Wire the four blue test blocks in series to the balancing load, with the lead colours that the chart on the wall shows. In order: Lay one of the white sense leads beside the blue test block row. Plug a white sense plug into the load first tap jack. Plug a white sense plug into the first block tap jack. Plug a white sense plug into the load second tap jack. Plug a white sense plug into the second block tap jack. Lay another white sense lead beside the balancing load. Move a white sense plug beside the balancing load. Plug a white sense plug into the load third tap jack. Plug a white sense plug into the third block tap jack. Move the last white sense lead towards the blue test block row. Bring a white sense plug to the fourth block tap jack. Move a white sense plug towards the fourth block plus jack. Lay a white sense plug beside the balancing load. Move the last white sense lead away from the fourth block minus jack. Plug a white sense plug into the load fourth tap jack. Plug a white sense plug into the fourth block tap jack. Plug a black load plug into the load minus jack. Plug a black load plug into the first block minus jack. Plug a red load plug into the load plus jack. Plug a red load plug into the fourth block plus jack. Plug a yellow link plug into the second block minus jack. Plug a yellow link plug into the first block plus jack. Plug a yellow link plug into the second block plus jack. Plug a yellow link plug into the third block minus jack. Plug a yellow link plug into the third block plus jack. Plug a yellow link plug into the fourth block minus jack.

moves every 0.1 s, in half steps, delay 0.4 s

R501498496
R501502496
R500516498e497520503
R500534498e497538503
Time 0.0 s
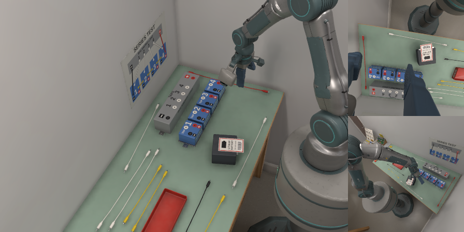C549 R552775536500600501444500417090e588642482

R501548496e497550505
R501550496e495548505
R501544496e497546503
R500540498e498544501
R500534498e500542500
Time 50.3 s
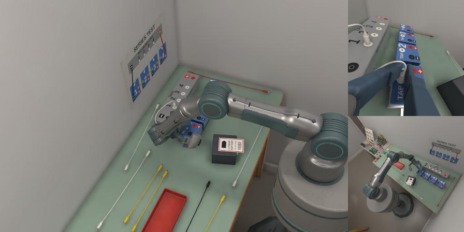C549 R493837539549554568581500442010e521731473

hold
hold
R502496499500500500500
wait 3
R504496501500500500512
R506496501
R505496503500500498500
hold
R504498501
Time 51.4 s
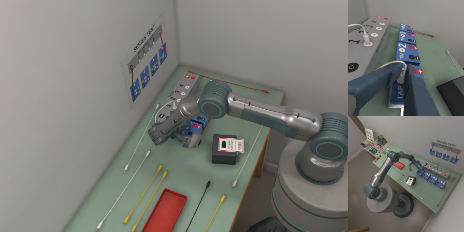C549 R493837539549554568581500442010e521731473

hold
R503496497
R499490487
R493480478
R483470467
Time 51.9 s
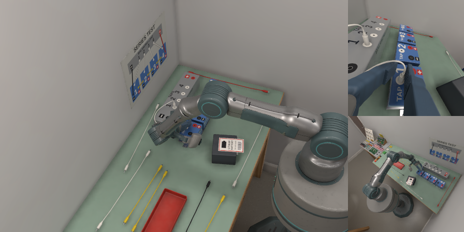C549 R494837539550553568581499442022e521731473

R474464461501502502500
R463462456501502506500
R459468457501504515504
R458480461504514534500
R458490467506528553500
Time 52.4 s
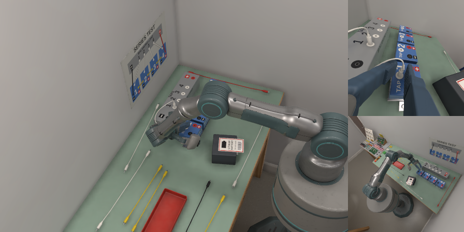C549 R491832534550553568581499442022e520729470

R465500475506538563500
R468504478503544566500
R472506481501548566500
R472504481499550564500
R474506481500552560500
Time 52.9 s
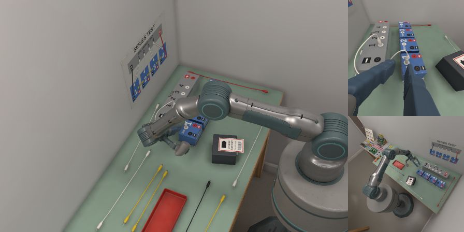C549 R480827524542564564569523431026e520722464

R474506481498556559500
R474508481495558556500
R471506483493558554500
R473508483492560552500
R471506483492562552500
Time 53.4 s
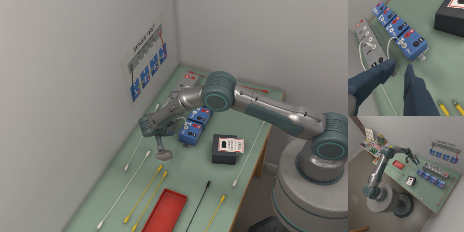C549 R472830519526583550511549414026e523714466

R473508483490564549500
R473508483487564546500
R473508485485566544500
R473508485486566542500
R473510485484566541500
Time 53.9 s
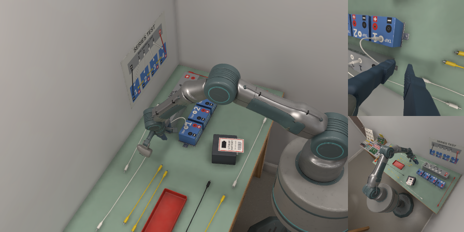C549 R464832514507593536444533424026e526708469

R475512486483568539500
R474512488479568538500
R472512487479568536500
R472514489478566534500
R472520487478562532500
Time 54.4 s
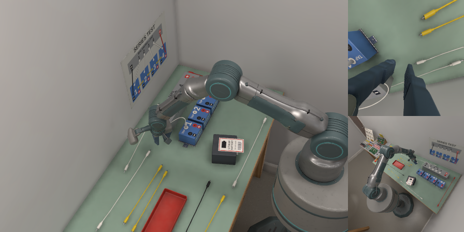C549 R456835510488596524405495470026e528706471

R467530490481550528500
R463538491487536521500
R468542496493518511500
R477538501
R491522502
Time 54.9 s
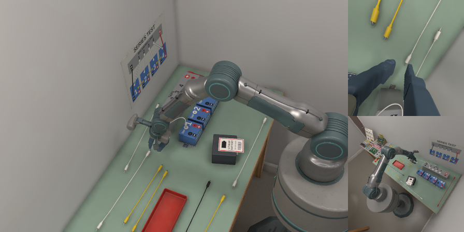C549 R448840507471594518411466530026e527709473

R498504500
hold
hold
R498510501500502500492
R493522504
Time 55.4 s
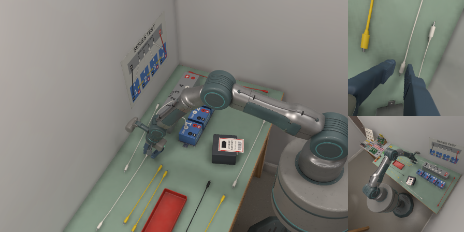C549 R441849507466593517417462542026e524719473

R493526504
R495522505500500502495
R497520503
R500522502
R500512500
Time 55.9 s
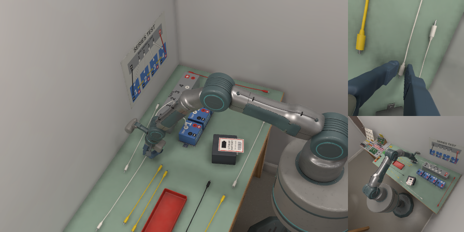C549 R440852507467593518418462543018e523722473

R500508500502500500494
hold
hold
hold
R502506500500500500497
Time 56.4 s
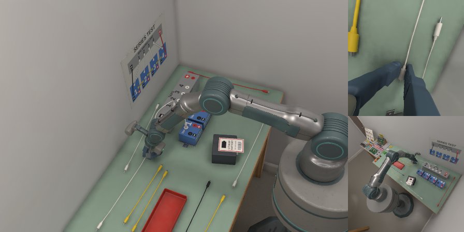C549 R439856508467593517418462543009e522727474

hold
hold
R502476500
R502440500
R504396501499500504500
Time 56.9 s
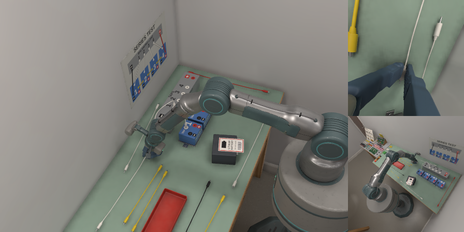C549 R439856508466592518418462543007e522727474

R510374500497502503500
R516362502491506502500
R520358501484510500500
R531358499473512502500
R539358499464512504500
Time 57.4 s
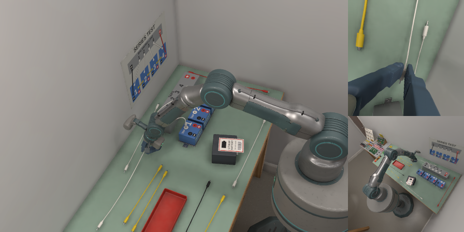C549 R439843508465592517419461543007e524718473

R552362498457512506500
R564368497450512511500
R583380497445512516500
R598396501442514519500
R616420503439520523500
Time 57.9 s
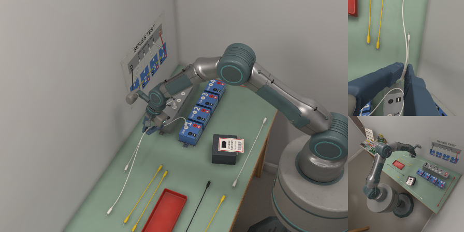C549 R446807508463593502424469557007e537692474

R629444504436526526500
R632468509435534530500
R630484516439540533500
R621500529447548535500
R612512541452556536500
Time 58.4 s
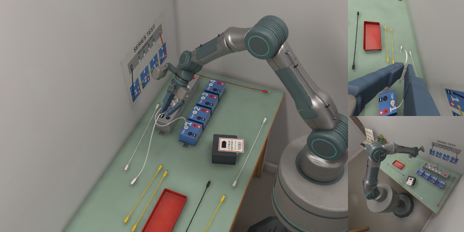C549 R471782508447578466437491577007e560673482

R594532561463564536500
R575550582473566535500
R544570599490566533500
R517584609506562528500
R493594609521556524500
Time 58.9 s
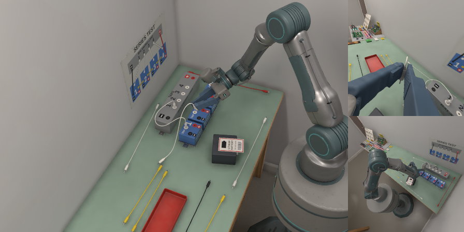C549 R502782515413538467473519594007e579672497

R481594606531550518500
R475596597532540512500
R473594586529530509500
R474588568521518507500
R476578550513510505500
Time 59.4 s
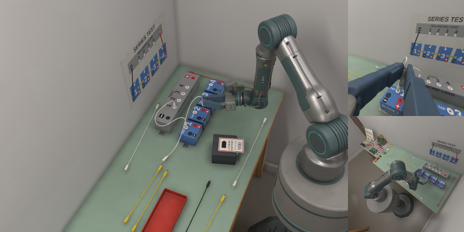C549 R508802542402511518519516597007e578697520

R480562532508504502500
R482548516
R489526504
hold
hold
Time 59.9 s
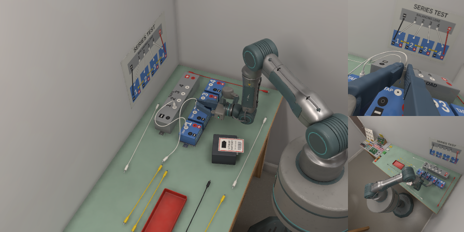C549 R502824561407499537537500593007e568729528

hold
hold
hold
R499496498
R497496497
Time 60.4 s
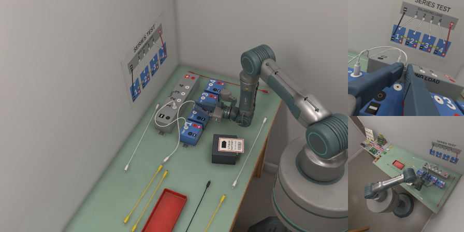C549 R501829562407499537537499593007e566736528

hold
hold
hold
R501504496
R499510494
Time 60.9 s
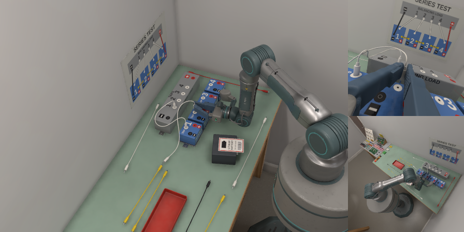C549 R500829562407499537537499593007e566736528

R499514494
R501514496
hold
hold
hold
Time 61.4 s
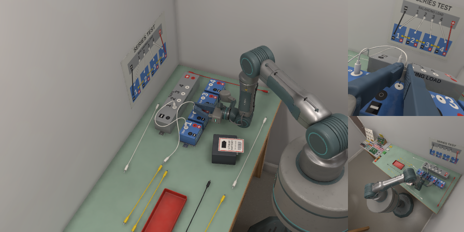C549 R500831562407499537537499593007e566738528

hold
R501504496
R501508496
R499508496
hold
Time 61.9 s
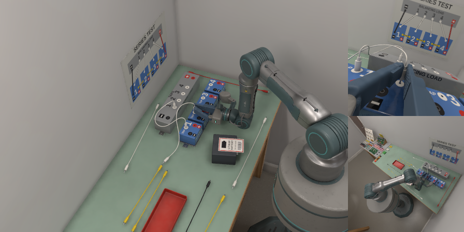C549 R500833562407499537537499593007e566740528

R499500496
R501494496500500500511
hold
hold
hold
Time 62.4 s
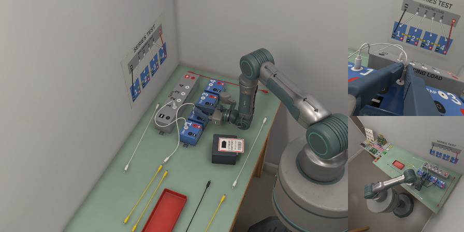C549 R500834562407499537537499593007e565741528

R499496498499500498500
R494498501491500479500
R489498504483500459500
R489496504480500448500
R493498503478500445500
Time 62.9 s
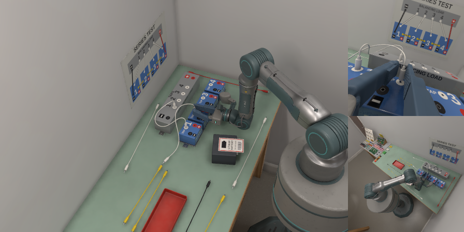C549 R500833562407499537537499593018e565741528

R498500500478500445500
R500502498481500450500
R503500495487500466500
R501498494495500486482
hold
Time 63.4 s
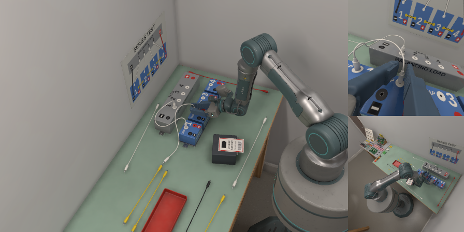C549 R498834563414538534537500593018e565720523

hold
hold
hold
R499496496500500500500
hold
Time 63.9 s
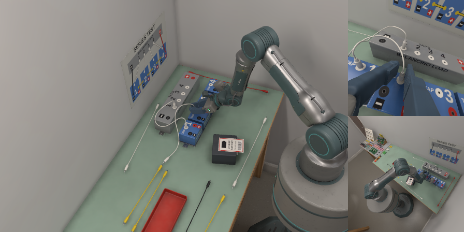C549 R498834563423556531537500593013e564708518

hold
hold
hold
hold
R497468497499498504500
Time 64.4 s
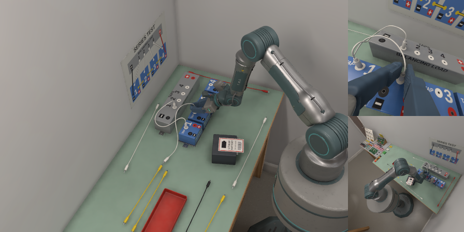C549 R498834563424557531537499593010e564708518

R491442502499494506500
R480426508496480516500
R472434512495468521500
R466450521493458521500
R461462524494454517500
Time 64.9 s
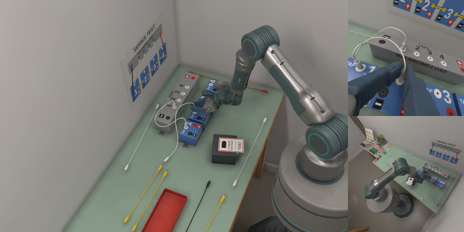C549 R497831563423556530536500593010e564707518

R462478522498454510500
R465488518501456502500
R469494517505460497500
R473498518508464494500
R475504517511468490500
